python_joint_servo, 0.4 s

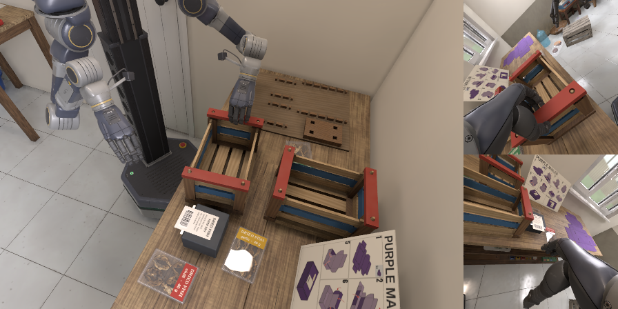R joints 83 28 -76 139 26 -104 18, 357 -235 193, 0 0 -100, 100 0 0, 96, tips 15 -12 123, 21 106 124, 4 106 125, -13 107 122, -28 104 102. L joints 55 52 -72 109 67 -80 -18, 442 128 177, 1 1 -100, -53 85 0, 29, tips 16 -24 124, 21 -68 125, 4 -68 126, -12 -66 121, -28 -64 109. Torso joints 576. Base. Camera 930 -362 826, -44 44 -78, 65 76 6
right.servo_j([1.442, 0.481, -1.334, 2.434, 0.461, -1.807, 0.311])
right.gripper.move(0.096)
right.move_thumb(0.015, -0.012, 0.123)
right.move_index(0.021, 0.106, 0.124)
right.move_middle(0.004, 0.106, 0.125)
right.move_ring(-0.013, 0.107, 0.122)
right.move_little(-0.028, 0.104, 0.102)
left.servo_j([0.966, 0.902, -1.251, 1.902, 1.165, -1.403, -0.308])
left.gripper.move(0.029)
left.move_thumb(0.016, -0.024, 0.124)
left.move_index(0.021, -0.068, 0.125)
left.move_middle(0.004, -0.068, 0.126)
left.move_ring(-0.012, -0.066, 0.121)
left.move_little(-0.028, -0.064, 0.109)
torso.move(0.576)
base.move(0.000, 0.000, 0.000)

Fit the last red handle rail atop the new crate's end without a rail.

left.servo_j([0.975, 0.886, -1.265, 1.899, 1.152, -1.394, -0.320])
left.gripper.move(0.014)
left.move_thumb(0.016, -0.044, 0.119)
left.move_index(0.021, -0.057, 0.122)
left.move_middle(0.004, -0.062, 0.123)
left.move_ring(-0.013, -0.064, 0.121)
